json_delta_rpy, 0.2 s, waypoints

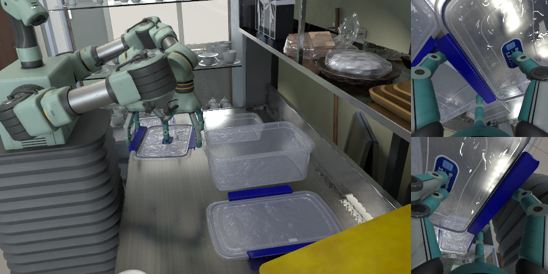R 327 -41 176, -1 0 -100, -98 19 1, 125, tips 0 -70 147, 61 36 147, -61 35 147. L 469 -94 176, 1 0 -100, -98 19 -1, 124, tips 0 70 146, 60 -35 146, -61 -35 147. Base. Camera 405 -1101 645, 10 90 -43, 99 -14 -5

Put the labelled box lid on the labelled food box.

{"right": {"position": {"x": 2.7, "y": 1.7, "z": 0.4}, "rotation": {"roll": -0.1, "pitch": -0.2, "yaw": 0.0}, "grip": 0.77, "thumb": {"thumb_x": 0.0, "thumb_y": 0.5, "thumb_z": -0.5}, "index": {"index_x": 0.1, "index_y": -7.6, "index_z": 0.6}, "middle": {"middle_x": 1.2, "middle_y": -6.4, "middle_z": 0.2}}, "left": {"position": {"x": -3.1, "y": 2.4, "z": -0.3}, "rotation": {"roll": 0.1, "pitch": 0.4, "yaw": 0.1}, "grip": 0.77, "thumb": {"thumb_x": 0.0, "thumb_y": -0.1, "thumb_z": 0.0}, "index": {"index_x": -0.3, "index_y": 6.2, "index_z": 1.1}, "middle": {"middle_x": -0.7, "middle_y": 7.3, "middle_z": 0.9}}, "base": {"forward": 10.6, "left": 55.4, "turn_left": 0.0}}
